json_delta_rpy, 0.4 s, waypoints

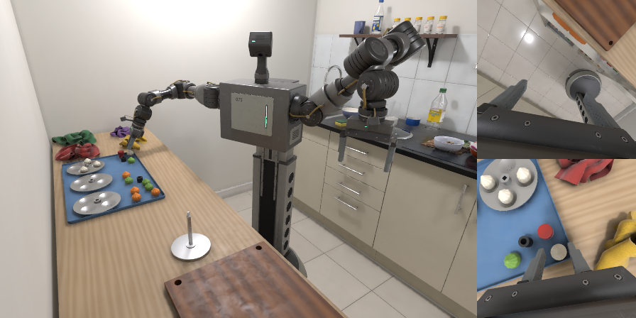R 270 -730 63, 40 -26 -88, -54 -84 0, 44. L 388 527 320, 0 0 -100, 0 -100 0, 110. Base. Camera 1187 655 643, -76 -52 -39, -57 82 0

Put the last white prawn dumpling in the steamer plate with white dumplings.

{"right": {"position": {"x": -1.6, "y": -1.1, "z": -20.0}, "rotation": {"roll": -0.1, "pitch": -0.2, "yaw": 10.8}, "grip": 0.37}, "left": {"position": {"x": 0.4, "y": 0.0, "z": -0.1}}}
